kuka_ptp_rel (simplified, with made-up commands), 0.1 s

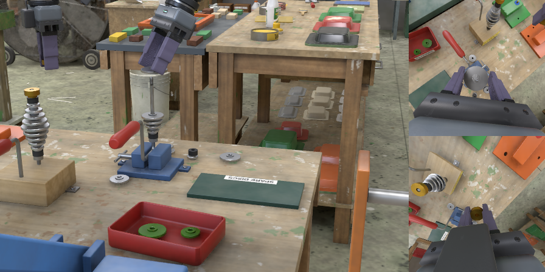R joints 102 62 -125 127 -67 -9 -161, 345 -303 232, 0 0 -100, -73 -68 0, 27. L joints 73 14 -99 121 -68 -46 -40, 336 -72 238, 35 -36 -86, -73 -68 0, 54. Torso joints 628. Base. Camera 1508 345 513, -91 -24 -33, -25 97 0

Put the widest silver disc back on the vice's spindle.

R: GRIP(0.0)
L: PTP_REL {A1 -0.67, A2 -0.90, A3 -0.71, A4 -0.33, A5 0.10, A6 -1.03, A7 0.50}
L: GRIP(44.2)
